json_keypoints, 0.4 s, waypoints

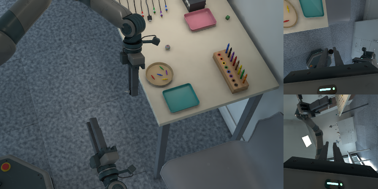R 412 313 200, -70 70 11, -37 -23 -90, 20. L 476 512 168, 21 -43 -88, 65 -61 46, 22. Camera 842 -243 1540, -21 47 -86, 91 42 1
{"right": {"points": [496.4, 228.3, 187.0, 419.6, 317.5, 217.7, 404.8, 308.3, 182.0]}, "left": {"points": [450.3, 564.1, 273.6, 489.1, 499.6, 177.9, 462.0, 525.1, 158.8]}}

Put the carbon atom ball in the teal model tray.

{"right": {"points": [496.5, 228.0, 187.0, 419.6, 317.0, 217.9, 404.9, 307.9, 182.1]}, "left": {"points": [596.0, 647.9, 237.3, 610.8, 625.9, 119.9, 596.9, 640.1, 117.2]}}
